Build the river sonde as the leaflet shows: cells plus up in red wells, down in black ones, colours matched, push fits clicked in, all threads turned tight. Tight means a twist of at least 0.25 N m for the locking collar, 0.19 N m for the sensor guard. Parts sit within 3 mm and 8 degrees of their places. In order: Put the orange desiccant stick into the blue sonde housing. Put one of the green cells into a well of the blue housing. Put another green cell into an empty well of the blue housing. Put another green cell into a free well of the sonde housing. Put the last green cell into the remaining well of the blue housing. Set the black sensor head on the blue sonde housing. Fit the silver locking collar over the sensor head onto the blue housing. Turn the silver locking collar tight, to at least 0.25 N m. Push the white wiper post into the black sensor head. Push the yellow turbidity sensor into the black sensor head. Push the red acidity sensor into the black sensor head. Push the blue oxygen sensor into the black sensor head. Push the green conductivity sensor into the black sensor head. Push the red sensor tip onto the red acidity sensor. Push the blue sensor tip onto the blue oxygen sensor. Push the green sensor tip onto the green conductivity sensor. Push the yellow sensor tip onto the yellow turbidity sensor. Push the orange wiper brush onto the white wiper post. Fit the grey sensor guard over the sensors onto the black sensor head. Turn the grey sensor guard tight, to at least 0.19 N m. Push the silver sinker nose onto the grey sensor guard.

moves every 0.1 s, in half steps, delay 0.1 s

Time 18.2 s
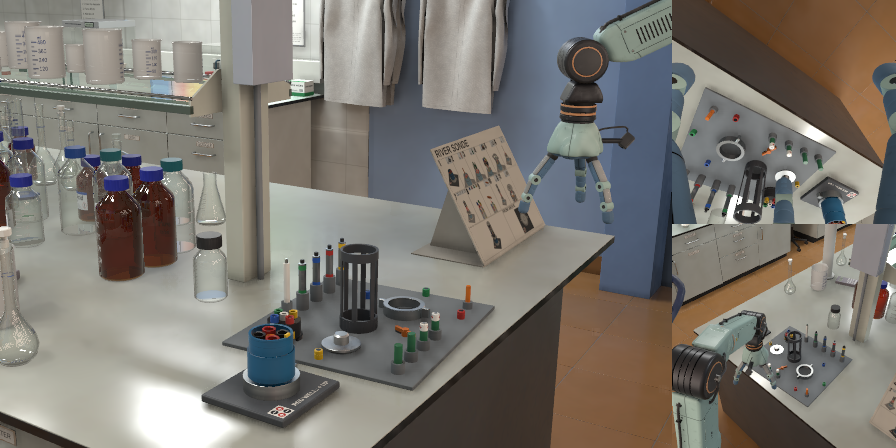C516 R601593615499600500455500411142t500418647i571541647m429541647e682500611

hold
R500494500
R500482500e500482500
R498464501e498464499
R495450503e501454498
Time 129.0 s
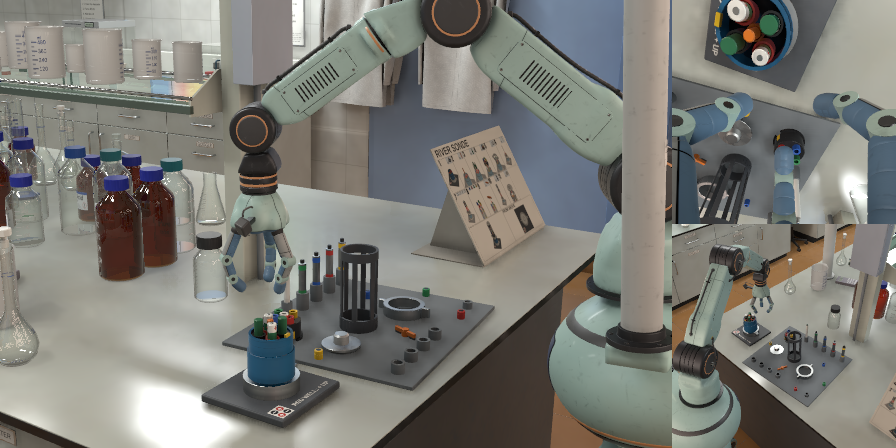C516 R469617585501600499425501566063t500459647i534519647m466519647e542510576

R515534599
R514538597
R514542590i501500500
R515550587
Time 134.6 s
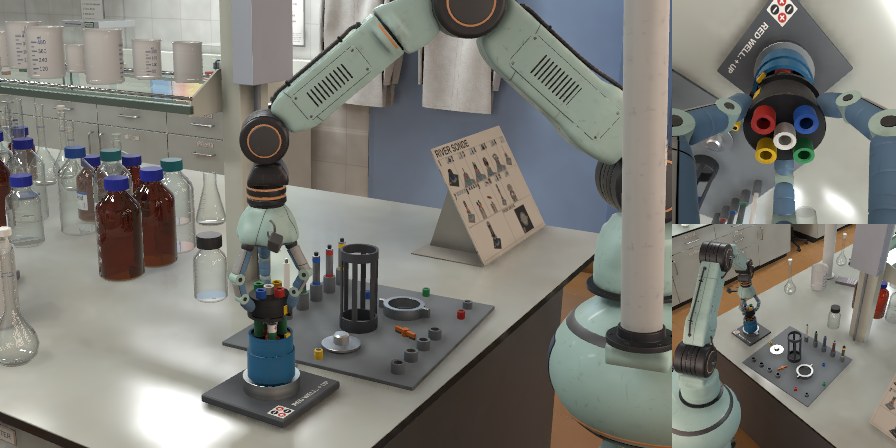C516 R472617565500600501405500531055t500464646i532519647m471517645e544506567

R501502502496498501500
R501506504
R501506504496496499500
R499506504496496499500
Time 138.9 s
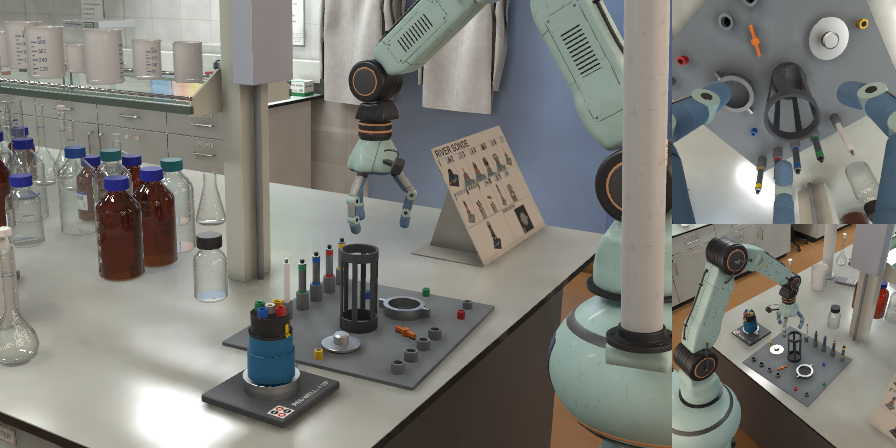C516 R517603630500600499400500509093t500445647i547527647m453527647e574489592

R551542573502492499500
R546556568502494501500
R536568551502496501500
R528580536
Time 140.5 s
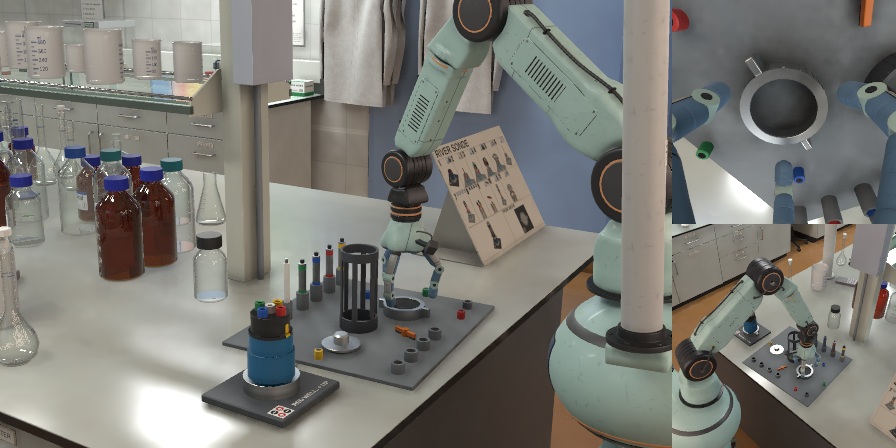C516 R532646652500600500400500502093t500445647i547527647m453527647e562510617

R500528500500498500500
R500530500
R501524498
R500514500
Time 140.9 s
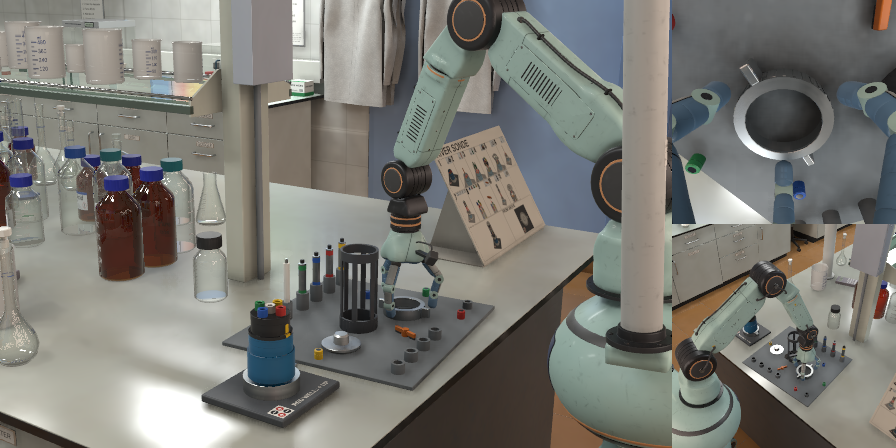C516 R532652652500600500400500500093t500445647i547527647m453527647e561514619

R500508500
hold
hold
Rt500505500i496498500m504498500
hold
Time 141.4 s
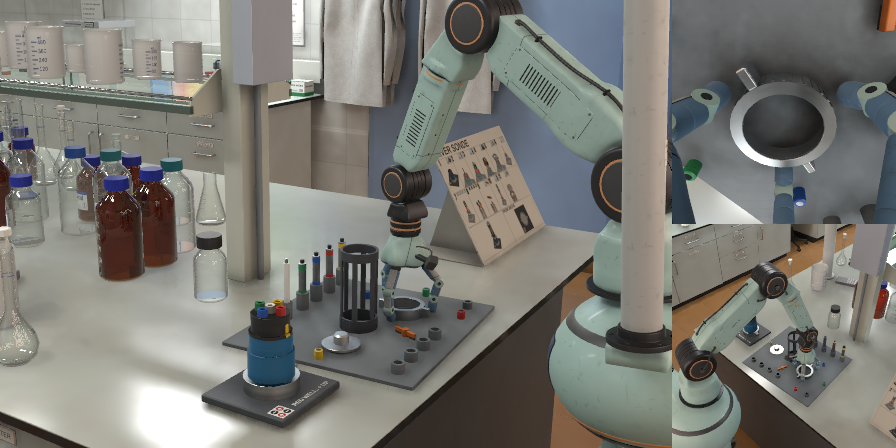C516 R532653652500600500400500500093t500445647i547527647m453527647e560516620

Rt500505500i496498500m504498500
Rt500505500i496497500m504498500
Rt500505500i496497500m504498500
Rt500505500i496497500m504498500
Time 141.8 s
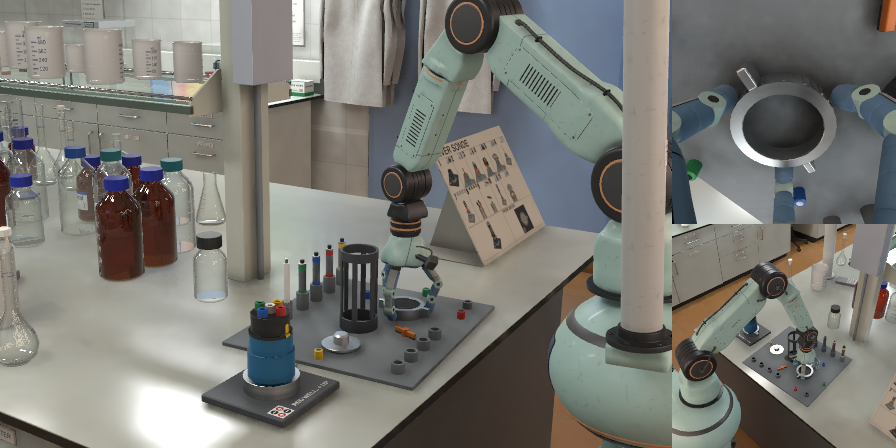C516 R532653652500600500400500500081t500452647i542524647m458525647e560516620

Rt500501500i496498500m504497500
Ri496498500m500499500
Rt500504499m504498499
Rt500511498i489494498m512493498
Rt500517497i481489495m520489495
Rt500517497i480488495m521488495
R500496500i480488495
R500482500
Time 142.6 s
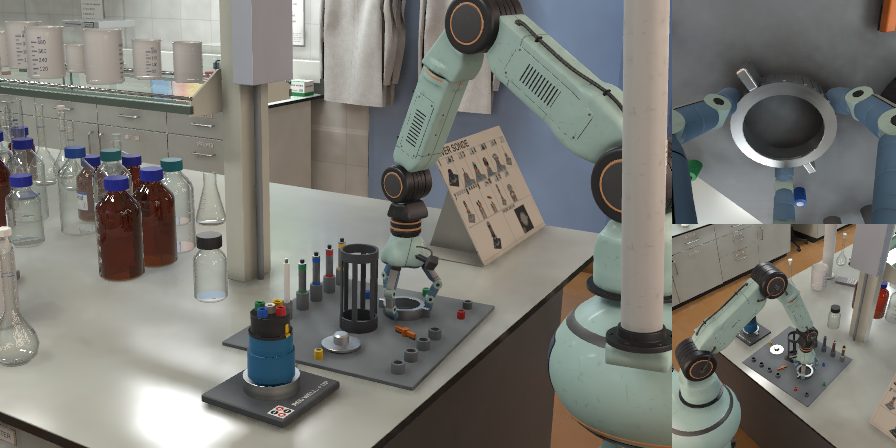C516 R532654652500600500400500500074t500455646i539522646m461523646e560516620

R500464500
R500438500
R500416500
R499406502
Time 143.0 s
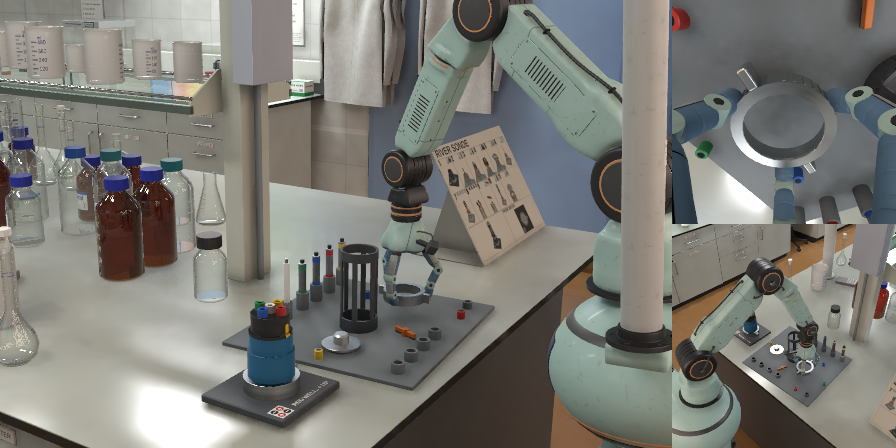C516 R532644651500600500400500500074t500455646i539522646m461523646e563510617

R500404500
R497402497498496499500
R492402490498492499500
R481410477500484500500
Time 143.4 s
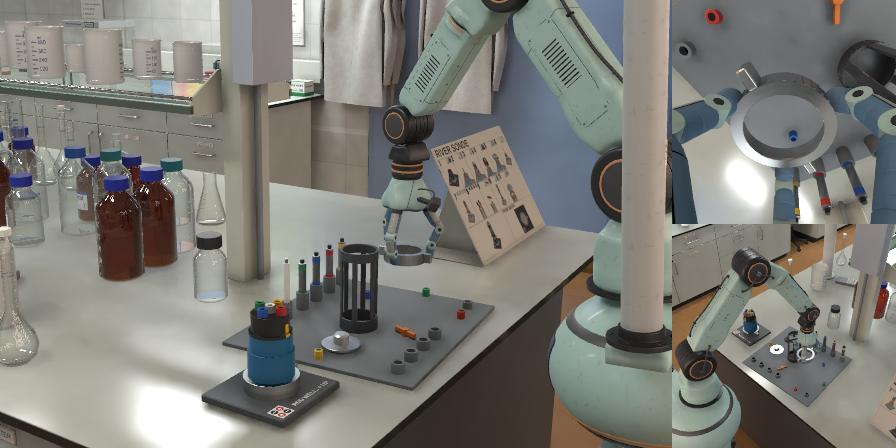C516 R531623651500600500400500498074t500455646i539522646m461523646e570499608

R472422464500474500500
R467438454498468499500
R464454449498466499500
R464468449500464500500
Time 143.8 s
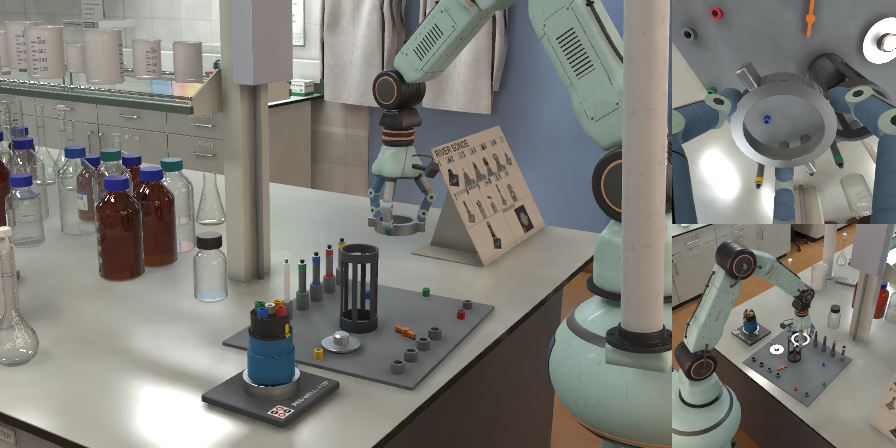C516 R526607642500600500402500479074t500455646i539522646m461523646e575491598

R464474449500464500500
R464480449498466499500
R462484449498464501500
R462490447499464502500
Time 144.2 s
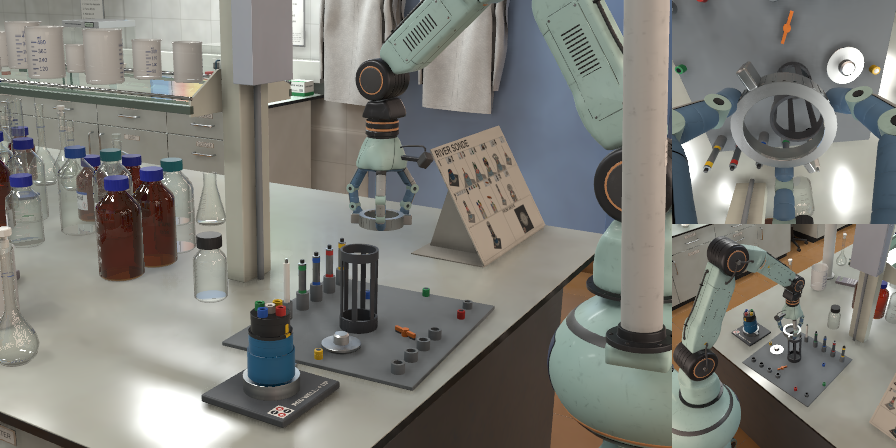C516 R518602631500600500411500454074t500455646i539522646m461523646e575489592

R464492447500464500500
R462494447500464500500
R462496447498462499500
R463498445498462499500
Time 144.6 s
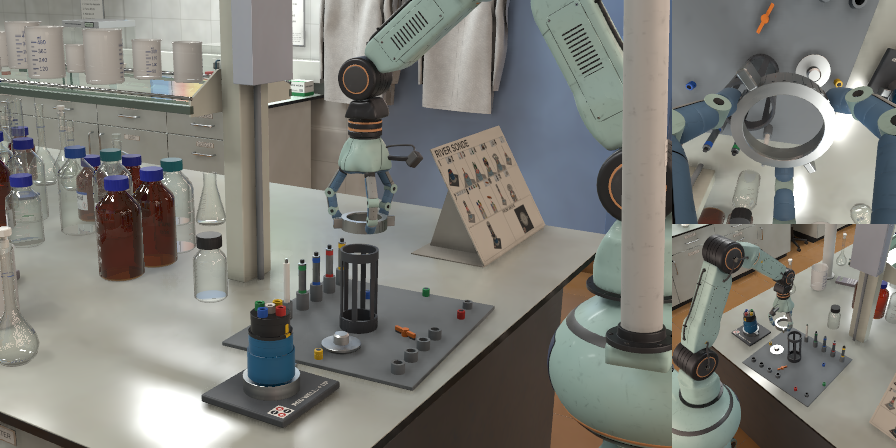C516 R510601619500600500427500431074t500455646i539522646m461523646e573488587

R463498445499464502500m519487495
R462498447499464502500
R462500447500464500500
R462502447498464499500
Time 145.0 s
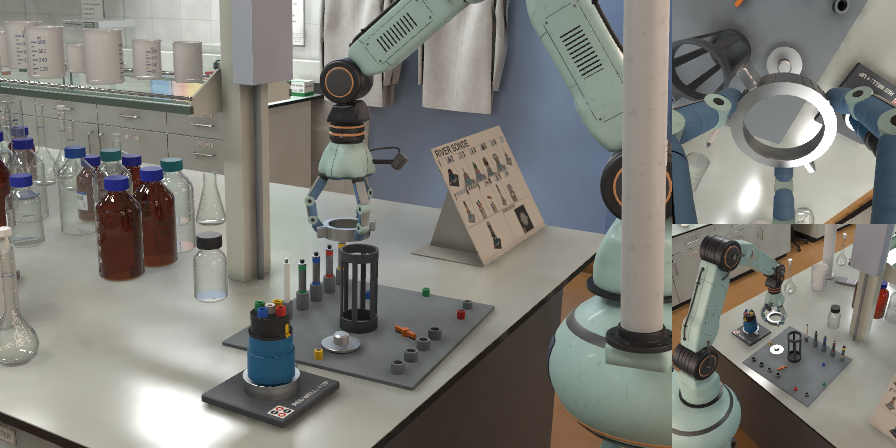C516 R502601608500600500449500414074t500455646i538522646m461522646e569489584

R462502447498464501500
R464502447499464502500
R463502445500462500500
R463502445498462499500
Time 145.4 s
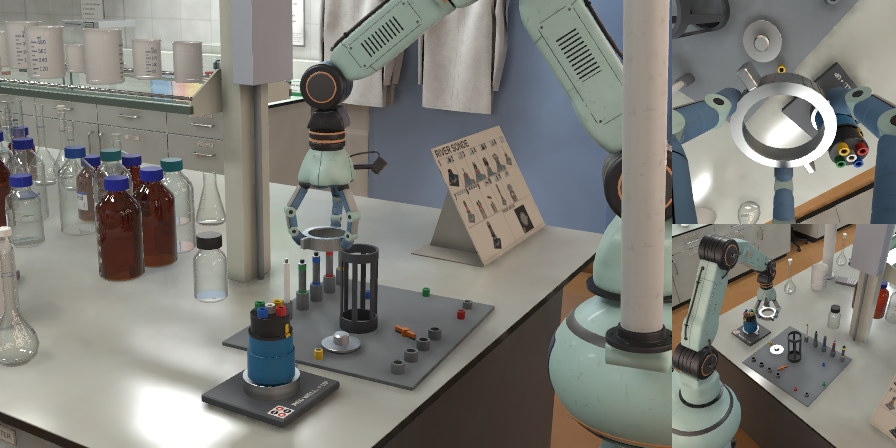C516 R494601596500600500475500403074t500455646i538522646m461522646e564491580

R460502446498462501500
R464504447499464502500
R464506447500464500500
R464508447500464500500
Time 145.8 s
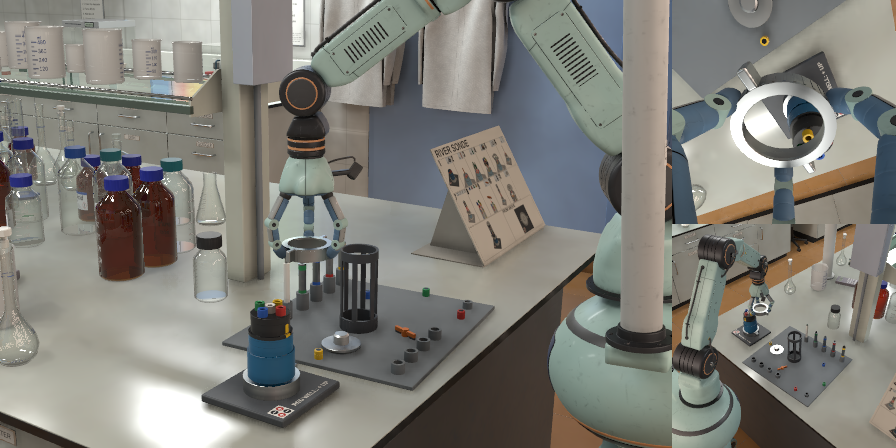C516 R486602584500600500503500400074t500455646i538522646m461522646e559494576

R464510449500466500500
R466514450499466502500
R465518452498466501500
R467528452498468499500
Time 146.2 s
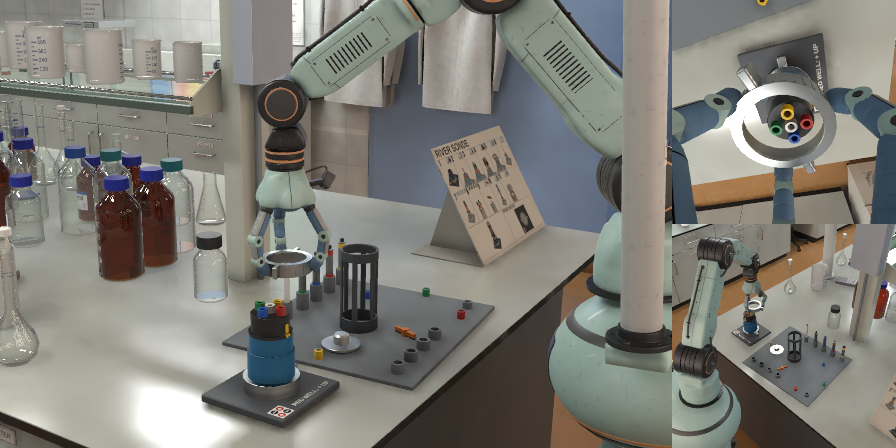C516 R478605573500600500529500404074t500455646i538522646m461522646e553498571

R472536457500472500500
R482536473499482502500
R491530487499490502500
R497518497
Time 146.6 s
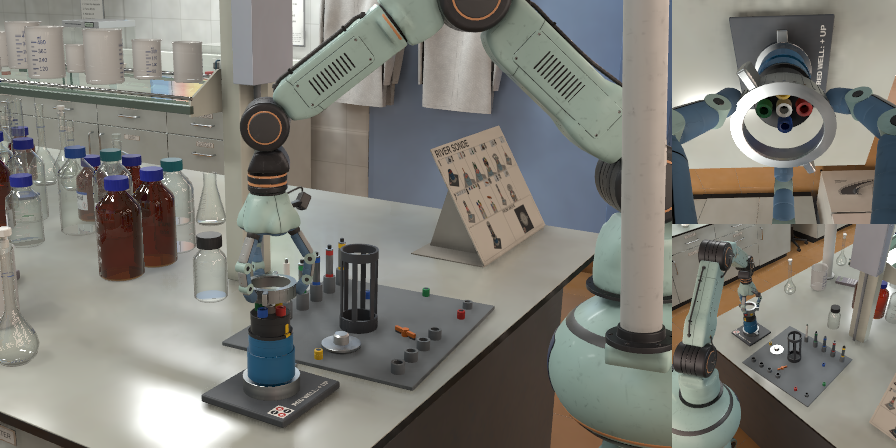C516 R473613565500600500545500411074t500455646i538522646m461522646e546504568

Ri481487495m520488495
hold
hold
R502502499501500502500
R504504499
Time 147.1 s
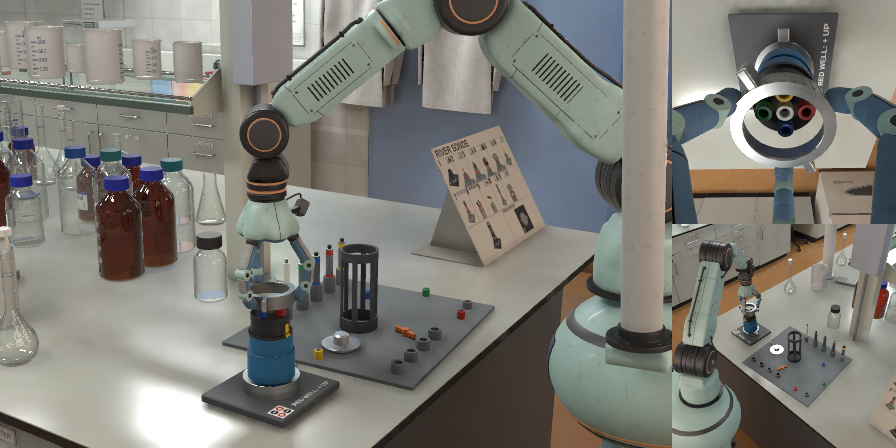C516 R472614565500600500546500411074t500455646i539522646m461522646e545505568

R502508499502498501500
R500516500
R500526500
R500534500
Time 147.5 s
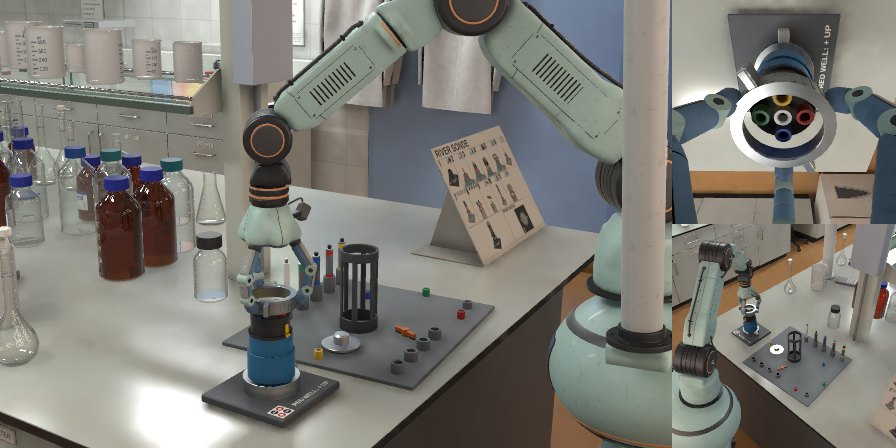C516 R473617565499600501547501412074t500455646i539522646m461522646e545506567

R502536501
R502536501
R500528500
R500518500
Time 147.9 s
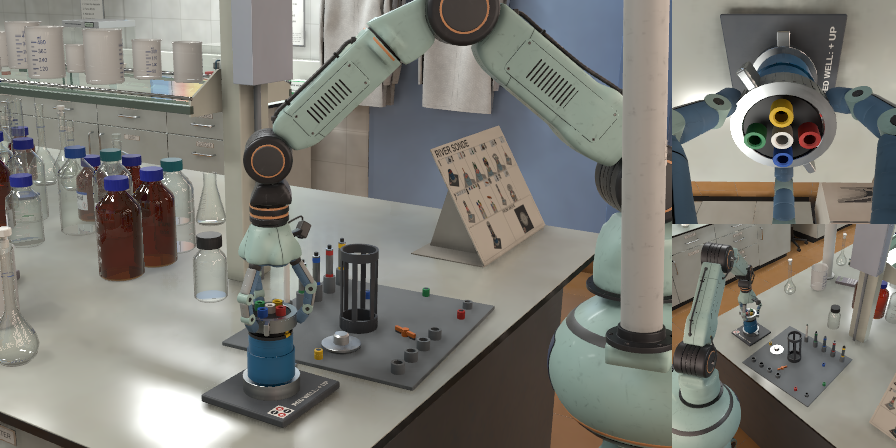C516 R473625565499600501547501412074t500455646i539522646m461522646e541509567

R499512502
R499510502
R500506500
hold
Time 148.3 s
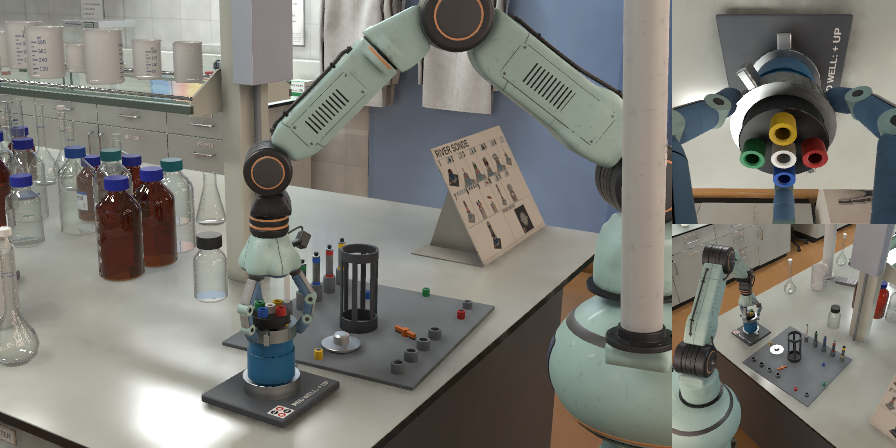C516 R473628565499600501547501412074t500455646i539522646m461523646e540511567

hold
R500502500500542500500
R500502500499586502500
R500502500499602502500
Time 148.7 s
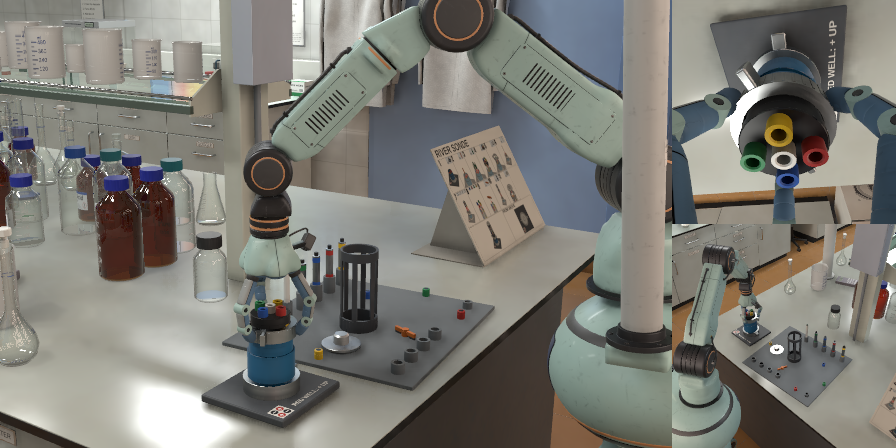C516 R473628565499600501527501404074t500455646i539521646m461523646e540511567

R500502500499600502500
R500502500499602502500
R500502500499602502500
R500502500499602502500
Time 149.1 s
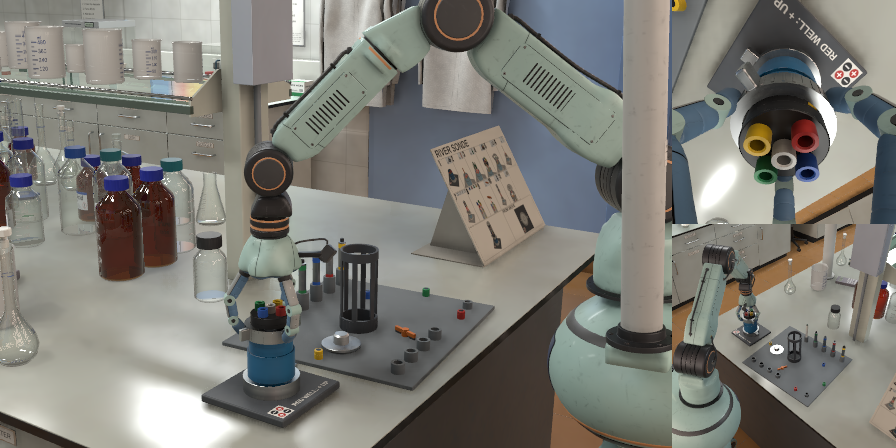C516 R473628565499600501454501411074t500455646i539521646m461523646e540511567

R500502500499602502500
R500502500499600502500
R500502500499602502500i480488495m519487495
R500502500499602502500
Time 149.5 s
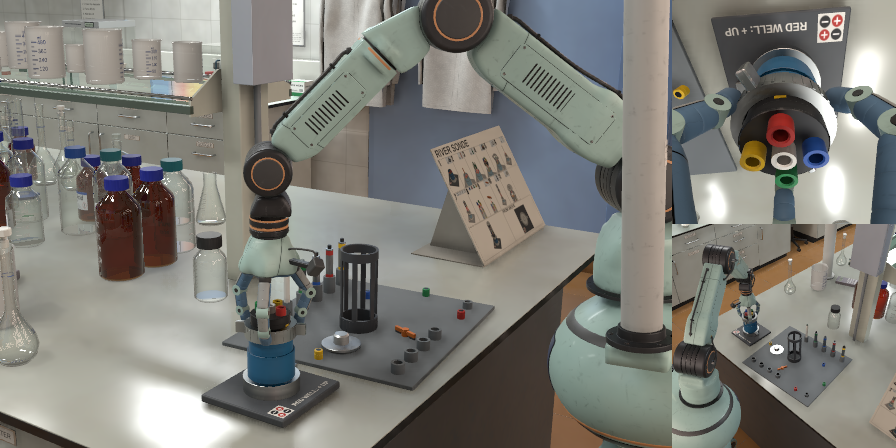C516 R473629565499600501405500469074t500455646i539521646m461523646e540511567

R502502501501600502500
R502500501501602502500
R500500500499602502500
R500502500499602502500
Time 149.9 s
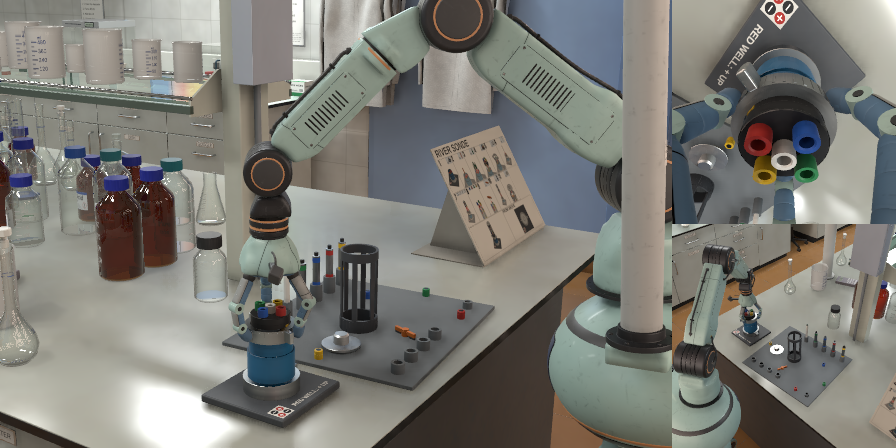C516 R473629565499600501410499543074t500455646i539522646m461523647e540511567

R502500501501602502500
R502500501501602502500
R502500501501602502500
R502500501502600501500
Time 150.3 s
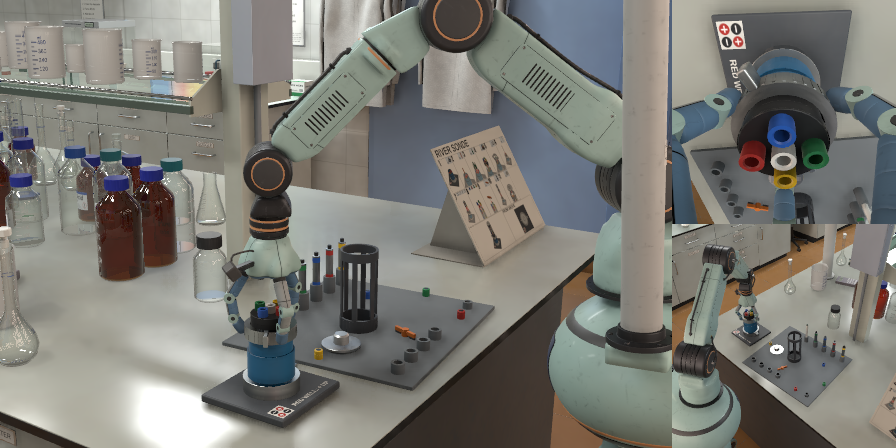C516 R472629565499600501464499593074t500455646i539522647m461523647e540511567

R500500500500602500500
R500500500501604502500m518486495
R502500501501602502500
R501500498502602501500
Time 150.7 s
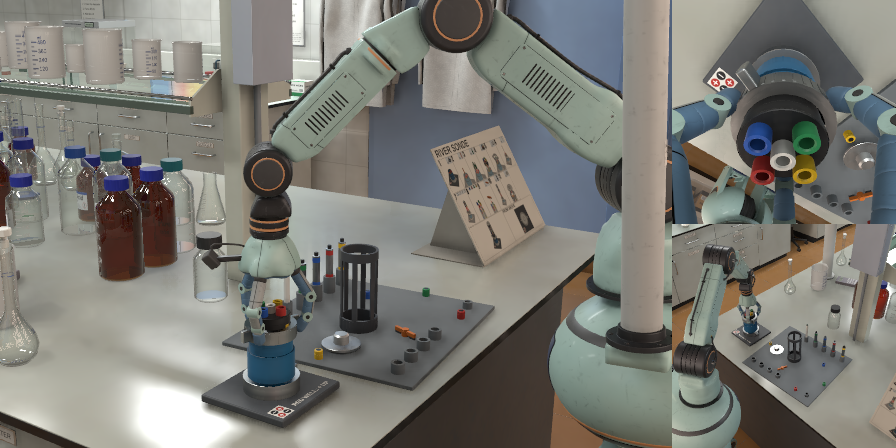C516 R473629565499600501539500592074t500455646i539522647m461523647e540511567

R501500498500602500500
R500500500499600502500
R500500500502594501500
R501500498502560501500
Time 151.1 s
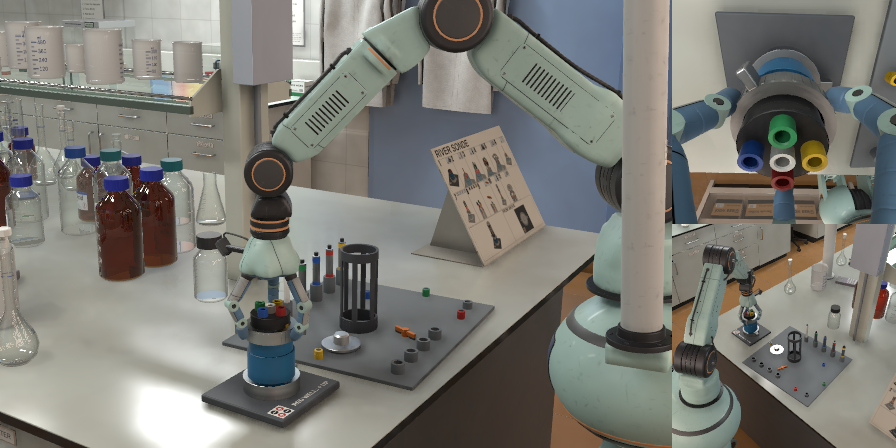C516 R473629565499600501591501541074t500455646i539521647m461522646e540511568

R501500498500522500500
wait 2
Rt500512498i484492496m514490497
R500494500t500504499i495497499m505496499
R500474500t500499500i501500500m499501500
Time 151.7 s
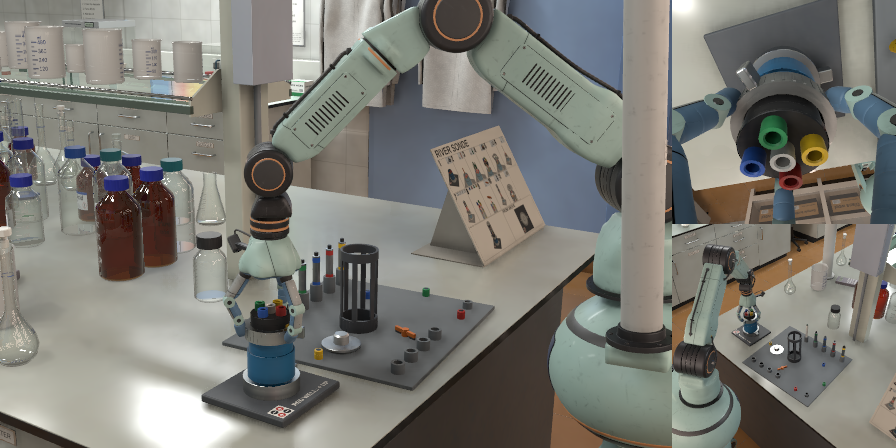C516 R473629565499600501597501524074t500455646i539521647m461522646e540511567

R501454498502492501500t500497500i503501500m497502500
R501462498502454501500t500495500i504502500m496503500
R500488500501416498500t500494500i506504500m495503500
R498502501501398496500i504504500
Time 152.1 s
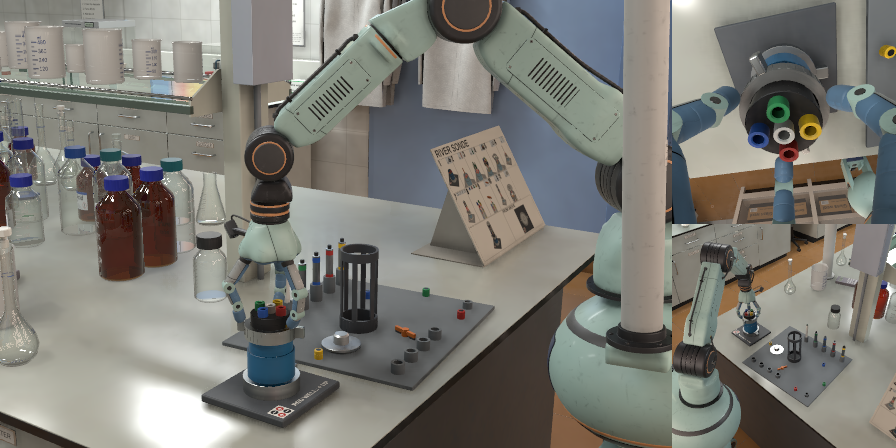C516 R473622565498600502593501538080t500452646i542522647m458524647e543508567

R499502502501394498500
R502500501501394498500
R502500501501392498500
R500500500499394498500
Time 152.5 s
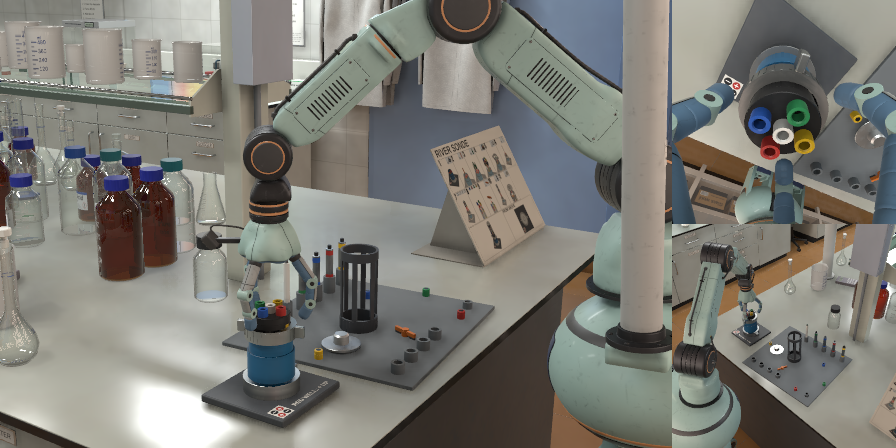C516 R473622565499600502539499592088t500448646i545526647m455526647e542508567

R500500500499394498500
R500500500501394498500
R500500500501394498500
R500500500501392498500
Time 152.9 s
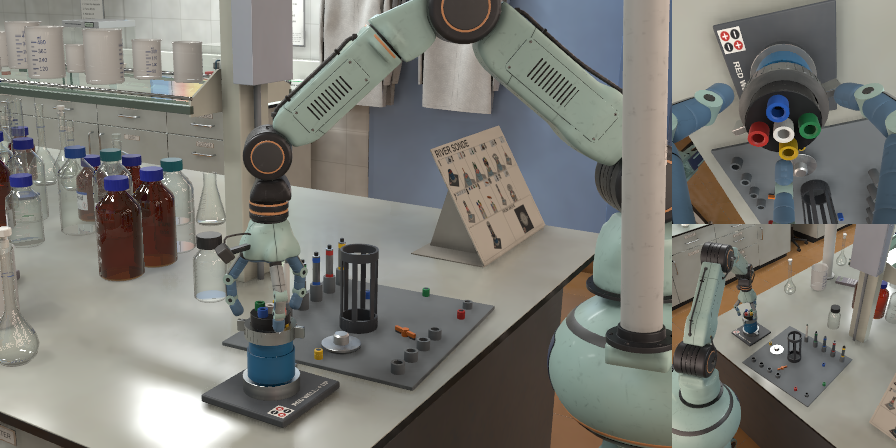C516 R473622565499600501461498592089t500448646i545526647m455526647e542508567

R500500500500392500500
R500500500500392500500
R500500500501394498500
R500500500501392498500
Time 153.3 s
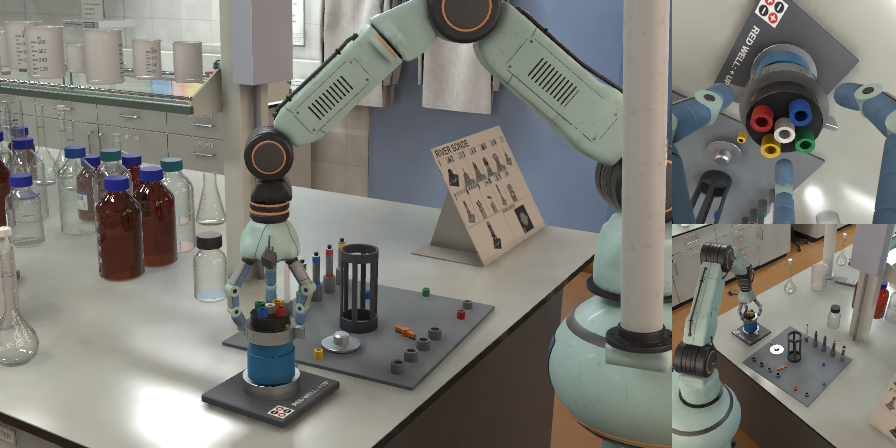C516 R473622565499600501406498535089t500448646i545526647m455526647e543508567

R500500500501394498500
R500500500501392498500
R500500500501394498500
R500500500501392498500
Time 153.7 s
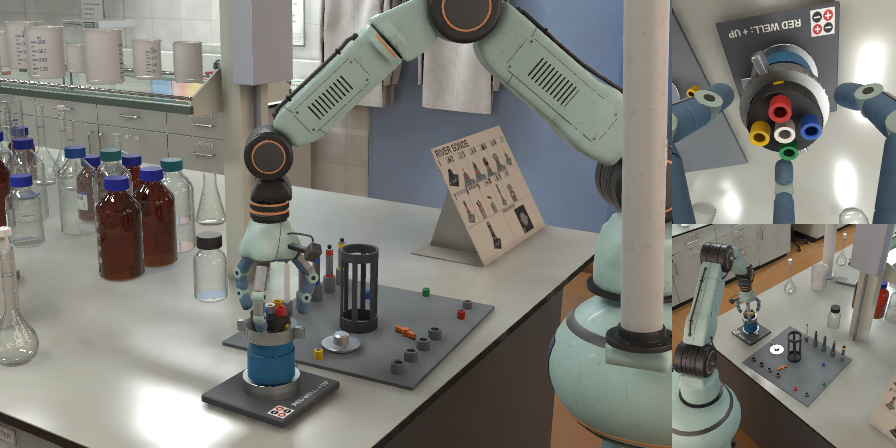C516 R473622565499600501410499457089t500448646i545526647m455526647e543508567

R500500500501394498500
R500502500501392498500
R500500500501394498500
R500500500501392498500
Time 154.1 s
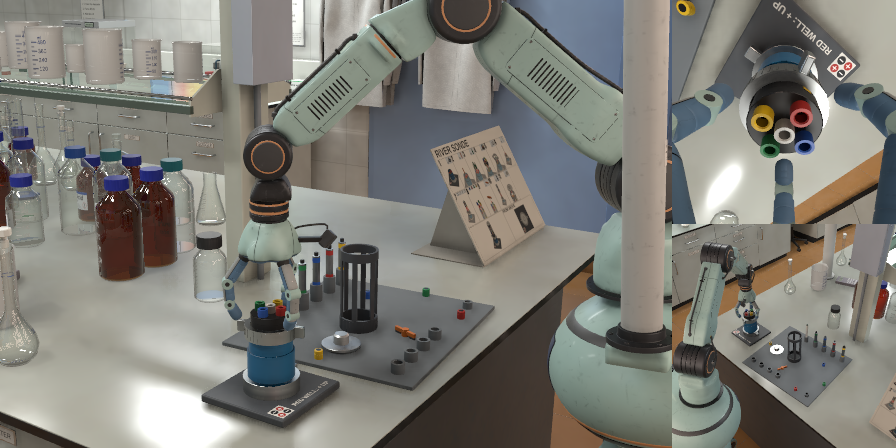C516 R473622565499600501468501405089t500448646i545526647m455526647e542508567

R500500500500394500500
R500500500500392500500
R500500500501402498500
R500500500501438498500
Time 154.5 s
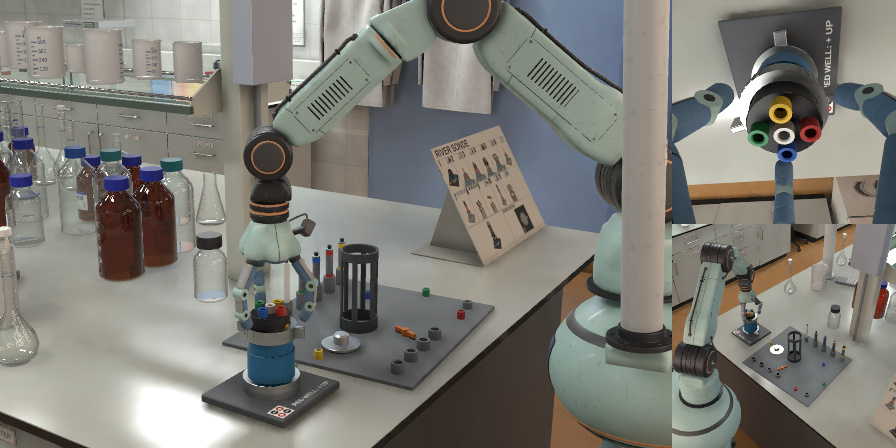C516 R473622565499600501547501412089t500448646i545526647m455526647e542508567

R500500500500478500500
hold
hold
R500526500
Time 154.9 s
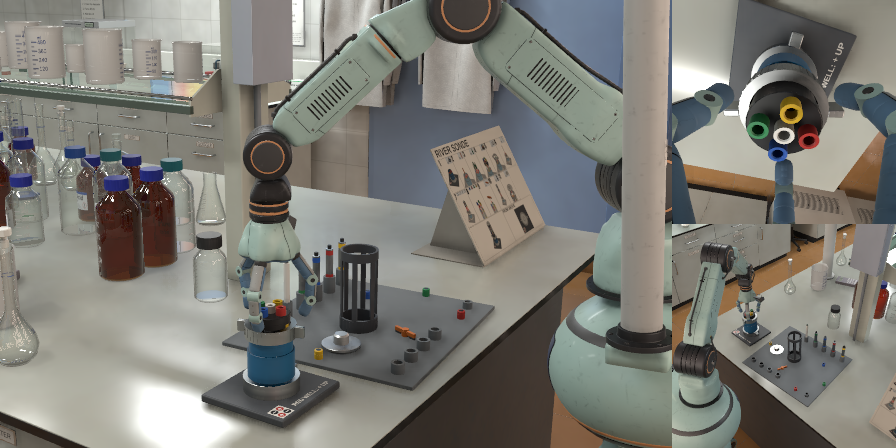C516 R473622565499600501570501428089t500448646i545526647m455526647e542508567

R500548500t500505500i496498500m504497500
R500538500
R500512500t500505500i496498500m504498500
Rt500505500i496497500m504498500
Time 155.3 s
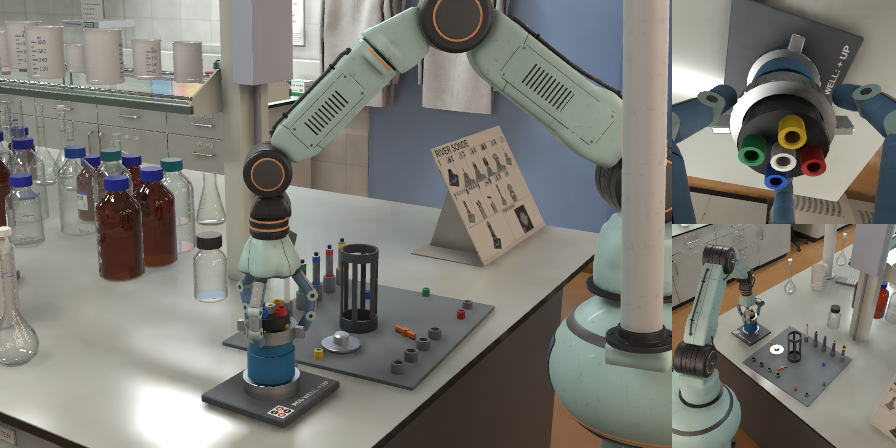C516 R473629565499600501569501428082t500451646i543525647m457524647e540511567

Rt500505500i496497500m505498500
Rt500499500i496497500
Rt500501500i499500500m501499500
Rt500507499i492495499m508495499
Rt500514498i484491497m516491497
Rt500518496i479488494m521488494
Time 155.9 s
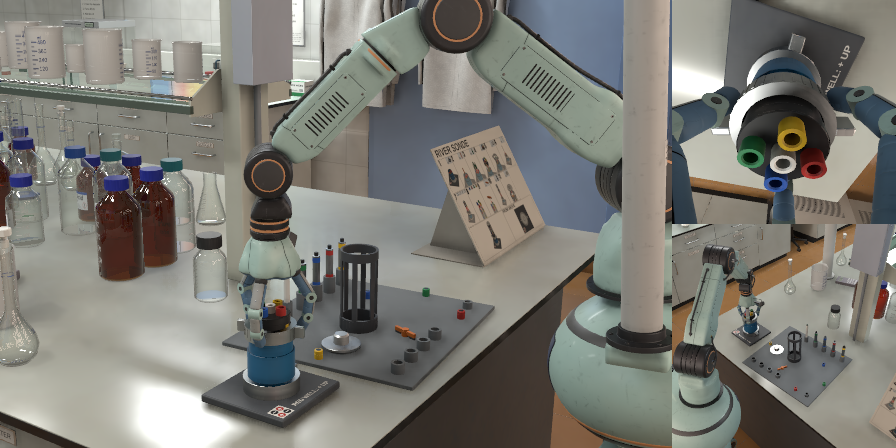C516 R473629565499600501569501428075t500454647i539522647m460523647e540511567

R500500500500508500500
R500500500500544500500
R500500500499584502500
R500500500499604502500
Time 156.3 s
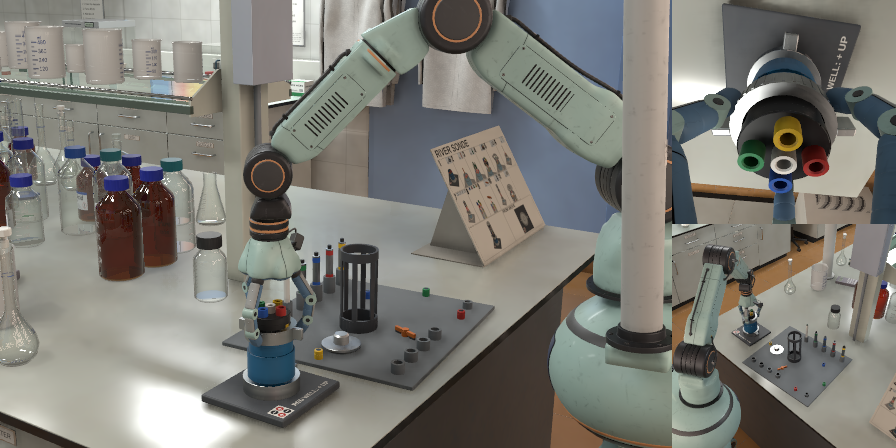C516 R473629565499600501551501414073t500455646i539522647m461523646e540512567

R500500500500608500500
R500500500500606500500
R500500500499608502500
R500500500499606502500
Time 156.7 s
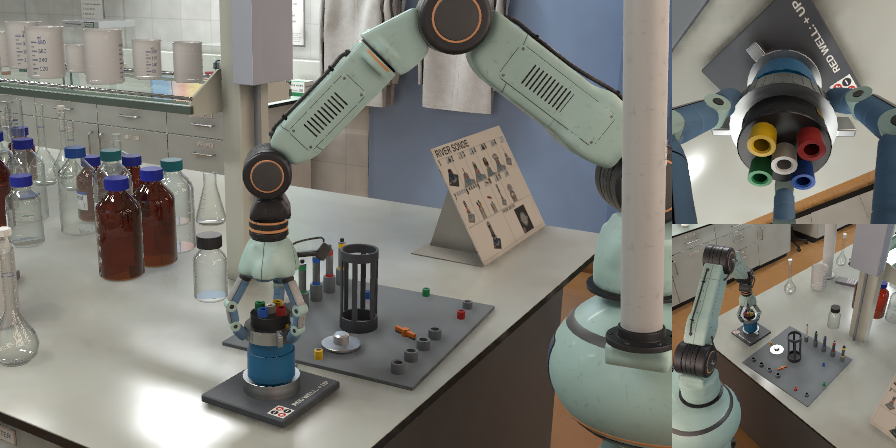C516 R473629565500600501474501403073t500455646i539522646m461523646e539512567

R500500500499608502500
R500500500501608502500
R502500501501606502500
R500500500499608502500t500516497m519487495
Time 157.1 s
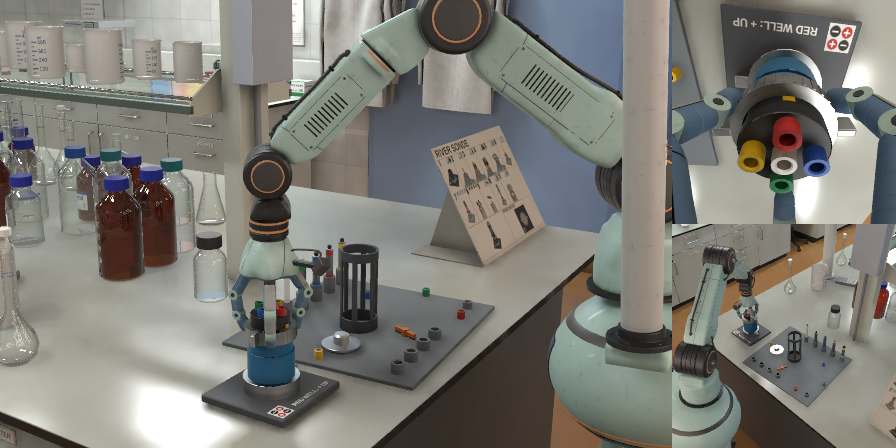C516 R473630565499600501412500452073t500455646i539522646m461523646e539512567

R500500500499608502500
R500500500499606502500
R500500500501606502500
R502500501501610502500
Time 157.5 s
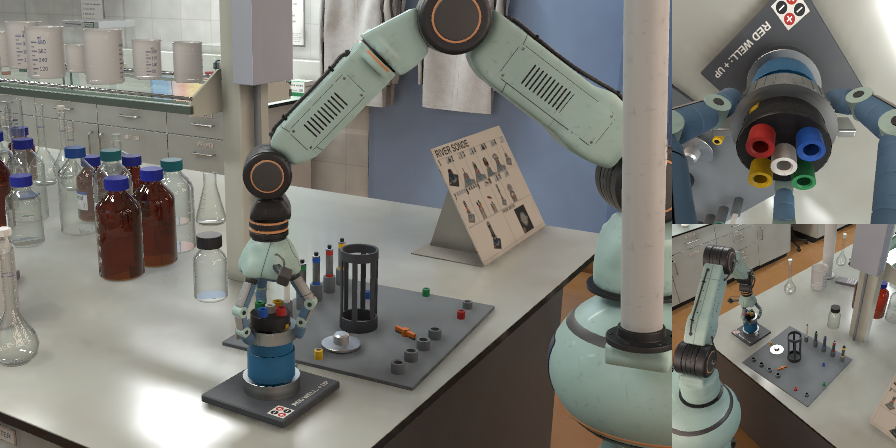C516 R473630565499600501404499530074t500455646i538523646m461523647e539512567

R502500501499608502500
R500500500499606502500
R500500500502606501500
R502500501502608501500
